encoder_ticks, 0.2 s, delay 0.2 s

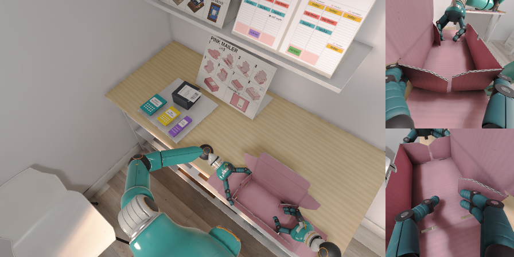R joints 26 44 -25 109 82 -53 45, 431 -86 33, 22 80 -55, 96 -27 -1, 39, tips 0 -29 145, 12 27 146, -12 28 147. L joints 37 54 -40 94 126 -53 4, 424 101 42, -1 -93 -37, -100 1 0, 126, tips 0 86 139, 12 -84 140, -12 -83 140. Torso joints 460. Base. Camera 33 -82 1190, 36 42 -84, 66 -75 -9
2348,2552,1762,3292,2981,1447,2557,39,0,-29,145,12,27,146,-12,28,147,2468,2661,1594,3115,3484,1444,2092,126,0,86,139,12,-84,140,-12,-83,140,460,0,0,2048

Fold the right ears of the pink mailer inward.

2341,2641,1836,3325,3152,1361,2464,39,0,-29,145,12,28,146,-12,28,147,2468,2659,1591,3111,3484,1442,2094,126,0,73,144,12,-76,144,-12,-75,144,460,0,0,2048
